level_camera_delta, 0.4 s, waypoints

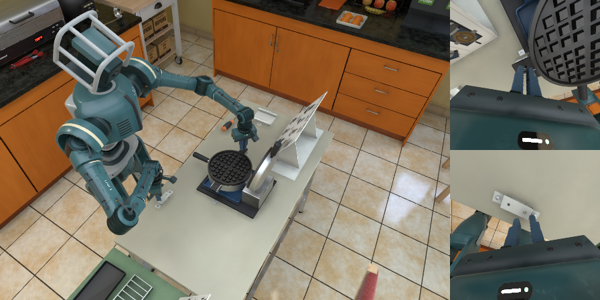R -298 1304 907, 0 100 1, 15 1 -99, 20. L 97 1212 1133, -1 100 1, -94 0 -34, 8. Base. Camera 1358, 1 74 68, 100 -1 0

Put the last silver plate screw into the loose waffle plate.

R506527500 L500500500500500500492 B500500500
